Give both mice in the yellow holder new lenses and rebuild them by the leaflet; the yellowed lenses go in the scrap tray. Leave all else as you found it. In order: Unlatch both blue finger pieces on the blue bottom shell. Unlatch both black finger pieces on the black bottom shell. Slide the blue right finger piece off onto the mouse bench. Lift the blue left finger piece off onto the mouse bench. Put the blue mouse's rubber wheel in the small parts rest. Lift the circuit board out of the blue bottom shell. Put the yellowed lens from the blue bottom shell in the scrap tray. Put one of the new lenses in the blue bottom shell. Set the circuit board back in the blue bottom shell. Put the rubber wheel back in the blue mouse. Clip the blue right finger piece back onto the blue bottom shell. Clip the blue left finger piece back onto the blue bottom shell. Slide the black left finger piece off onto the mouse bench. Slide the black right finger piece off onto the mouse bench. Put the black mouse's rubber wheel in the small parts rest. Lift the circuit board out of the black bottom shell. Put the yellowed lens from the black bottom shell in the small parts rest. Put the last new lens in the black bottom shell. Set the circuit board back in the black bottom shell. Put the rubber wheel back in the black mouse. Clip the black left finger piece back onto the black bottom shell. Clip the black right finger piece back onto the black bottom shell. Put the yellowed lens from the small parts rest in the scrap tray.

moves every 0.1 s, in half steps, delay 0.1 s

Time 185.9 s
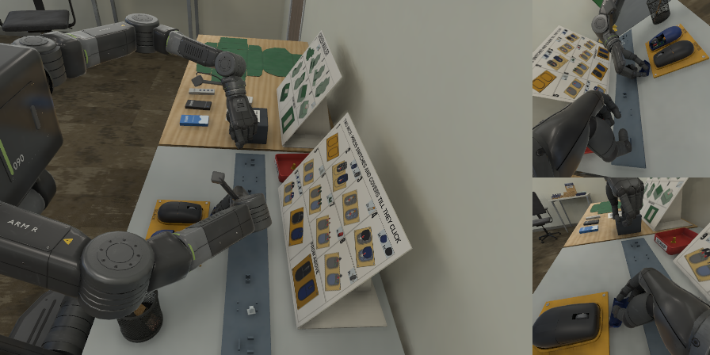C540 R481668414438576522539504592001t515535624i516559625m507544574r490540566l479539560e454611323 L490649463500600500461500592011t517472607i517435608m506456574r490460566l479460559e414593520

Rt500497501i499504501m500500501r500500501l500500501
Rt499494502i498507503r500500502
Rt499493502i498508503l500500501
Ri498506501
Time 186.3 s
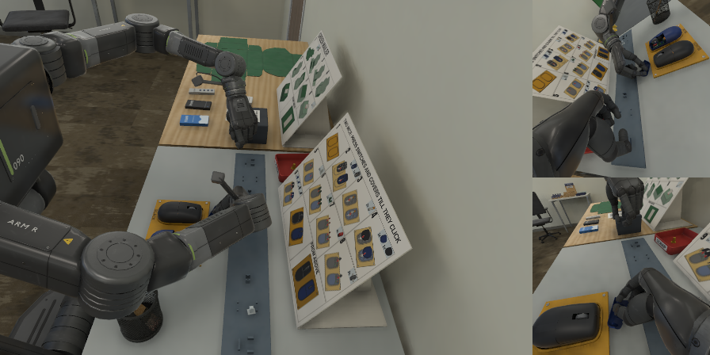C540 R481668414438576522539504592000t515537624i516557625m507543574r490540566l479539560e454611323 L490649463500600500460500592011t517472607i517435608m506456574r490460566l479460559e414593520

hold
Rt500505500i501495500
hold
Rt500507500i501492500
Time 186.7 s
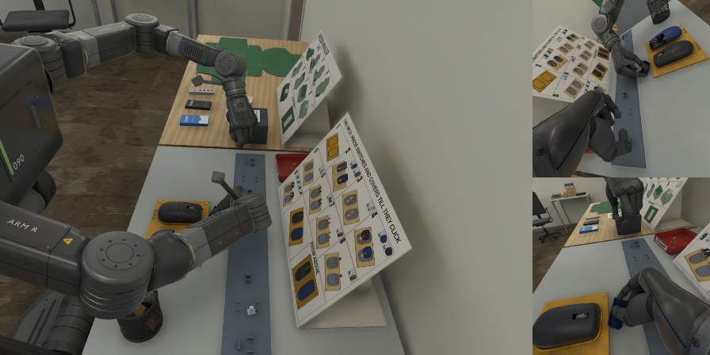C540 R481668414438576522539504592003t515534625i515561626m507544574r490540566l479539560e454610323 L490649463500600500460500592011t517472607i517435608m506456574r490460566l479460559e414593520

Rt500506500i500498499
Rt500503499i501494498
Rt500508497i502489497m500500498r500501498l500500499
R497500499t500507497i501490497m500500497r500500497l501500497
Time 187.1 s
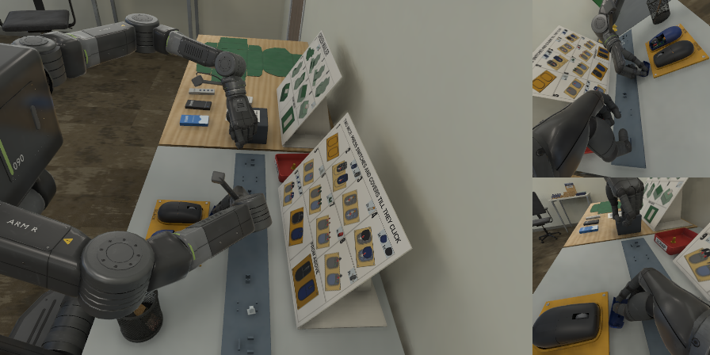C540 R481668414438576522539504592000t515539625i516556626m507544574r490540566l479539560e454610323 L490649463500600500460500592011t517472607i517435608m506456574r490460566l479460559e414593520

Ri501491498m500500497r500500497
Rm500500497r500500497l501500497
Ri501493498m500500497r500500497
Rt501507498m500500497l500501498
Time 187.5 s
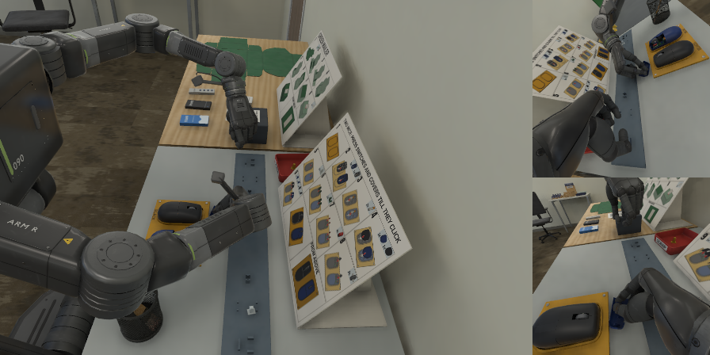C540 R481668414438576522539504592000t515539624i516553626m507544570r490540562l479539556e454611323 L490648463500600500460500592011t517472607i517435608m506456574r490460566l479460559e414593520

hold
Rm500500498r499501499l500501499
hold
R498496496
R499492498r500501499l500500499
R499486498
